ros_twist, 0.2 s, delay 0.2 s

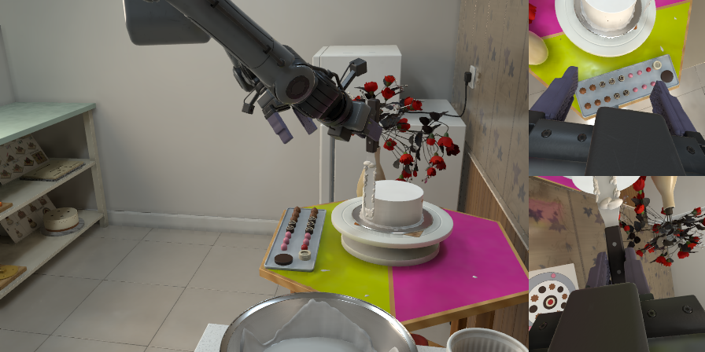R 409 -296 297, 64 58 -50, -67 74 0, 22. L 289 -94 249, 47 -43 -77, -67 -74 0, 94. Base. Camera 150 -1261 553, 4 94 -33, 100 -5 -3

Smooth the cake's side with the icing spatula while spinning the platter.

right_twist: {linear: {x: 0.014, y: 0.013, z: -0.023}, angular: {x: 0.00, y: 0.00, z: 0.00}}
right_gripper: {position: 0.000}
left_twist: {linear: {x: 0.061, y: -0.155, z: -0.100}, angular: {x: -0.05, y: 0.00, z: -0.36}}
left_gripper: {position: 0.037}
cmd_vel: {linear: {x: 0.000, y: 0.000}, angular: {z: 0.00}}
